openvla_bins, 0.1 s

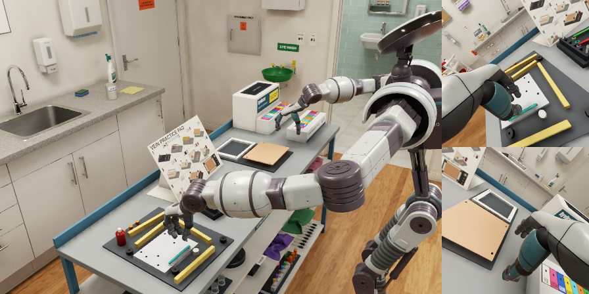R 376 -97 2198, 3 90 44, -85 -21 49, 100, tips 22 -2 153, 30 119 155, 6 119 154. L -146 317 1432, 3 90 44, 80 24 -55, 17, tips 21 -39 153, 34 -76 155, 9 -76 154. Base. Camera 1023, -3 -90 -44

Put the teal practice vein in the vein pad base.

128 128 128 128 128 128 215 128 128 128 128 128 128 128 128 128 127 137 130 128 127 128 36 128 128 128 128 128 128 128 128 128 128 128 128
